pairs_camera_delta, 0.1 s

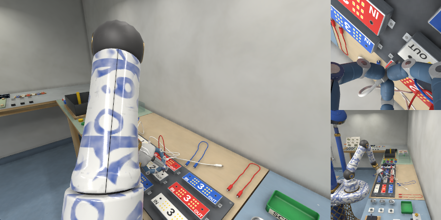R -4 235 647, 68 62 39, -52 3 86, 9, tips 0 -10 133, 9 5 130, -12 10 132. Base. Camera 538, 1 -93 -37

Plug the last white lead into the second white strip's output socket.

position x=-1 y=+1 z=+2 rotation rx=+0.3 ry=+0.0 rz=+0.1 grip=-9 thumb thumb_x=+0 thumb_y=+3 thumb_z=-3 index index_x=+0 index_y=-1 index_z=+0 middle middle_x=+3 middle_y=-3 middle_z=-2 | base forward=+0 left=+0 turn_left=+0.0
